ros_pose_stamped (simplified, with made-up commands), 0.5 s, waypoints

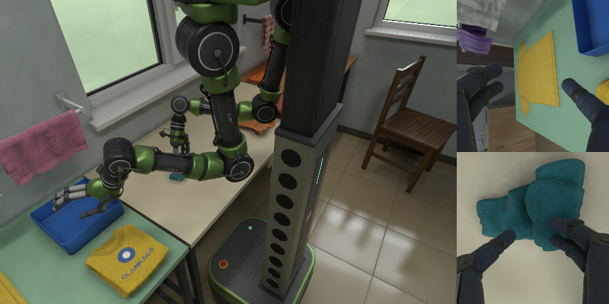R 390 76 215, 2 -5 -100, 32 -95 5, 40, tips 0 -29 146, 12 28 147, -12 28 147. L 333 562 387, 57 69 -44, -14 -45 -88, 70, tips 0 44 146, 12 -44 147, -12 -43 147. Base. Camera -326 715 979, 46 -64 -62, -82 -57 -3
right_pose: {position: {x: 0.3905, y: 0.0757, z: 0.2153}, orientation: {x: 0.986, y: 0.163, z: 0.005, w: 0.026}}
right_gripper: {position: 0.0404}
right_thumb: {thumb_x: 0.0000, thumb_y: -0.0294, thumb_z: 0.1457}
right_index: {index_x: 0.0115, index_y: 0.0282, index_z: 0.1470}
right_middle: {middle_x: -0.0115, middle_y: 0.0281, middle_z: 0.1467}
left_pose: {position: {x: 0.3334, y: 0.5616, z: 0.3873}, orientation: {x: -0.821, y: 0.215, z: -0.223, w: 0.479}}
left_gripper: {position: 0.0704}
left_thumb: {thumb_x: 0.0000, thumb_y: 0.0441, thumb_z: 0.1457}
left_index: {index_x: 0.0115, index_y: -0.0435, index_z: 0.1468}
left_middle: {middle_x: -0.0115, middle_y: -0.0433, middle_z: 0.1466}
base: {forward: 0.0000, left: 0.0000, turn_left: 0.000}

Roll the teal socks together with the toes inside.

right_pose: {position: {x: 0.3906, y: 0.0749, z: 0.2215}, orientation: {x: 0.987, y: 0.163, z: 0.004, w: 0.009}}
right_gripper: {position: 0.0403}
right_thumb: {thumb_x: 0.0000, thumb_y: -0.0295, thumb_z: 0.1457}
right_index: {index_x: 0.0115, index_y: 0.0282, index_z: 0.1469}
right_middle: {middle_x: -0.0115, middle_y: 0.0283, middle_z: 0.1466}
left_pose: {position: {x: 0.3333, y: 0.5615, z: 0.3874}, orientation: {x: -0.821, y: 0.215, z: -0.223, w: 0.479}}
left_gripper: {position: 0.0700}
left_thumb: {thumb_x: 0.0000, thumb_y: 0.0439, thumb_z: 0.1453}
left_index: {index_x: 0.0115, index_y: -0.0438, index_z: 0.1467}
left_middle: {middle_x: -0.0115, middle_y: -0.0437, middle_z: 0.1466}
base: {forward: 0.0000, left: -0.0001, turn_left: 0.000}
